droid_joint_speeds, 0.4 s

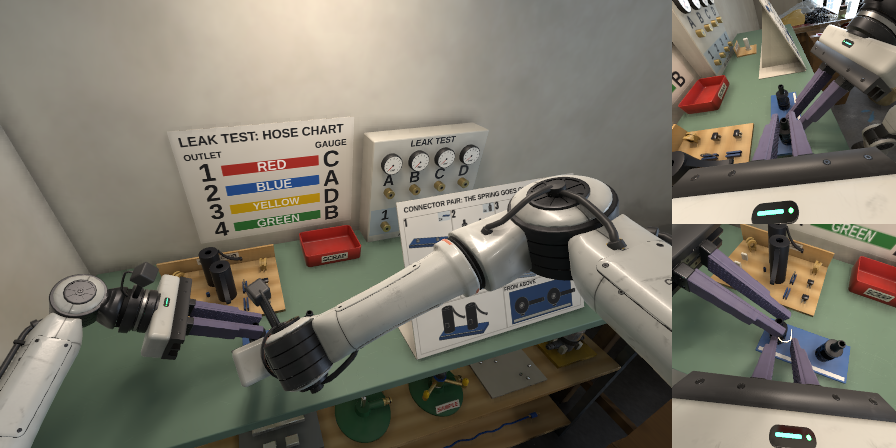R joints 89 14 -116 105 -143 63 -83, 523 18 47, 62 18 -76, 27 -96 0, 24. L joints 36 15 -18 74 79 -85 -70, 544 40 83, 5 -86 -52, -100 -5 -1, 18. Torso joints 385. Base. Camera 156 -21 552, 80 -19 -56, -23 -97 0

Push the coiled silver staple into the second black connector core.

[0.00, -0.03, 0.01, -0.01, 0.06, 0.04, 0.00, 0.86, 0.00, 0.00, 0.00, 0.00, 0.00, 0.00, 0.00, 0.86, 0.000, 0.000, 0.000, 0.000]
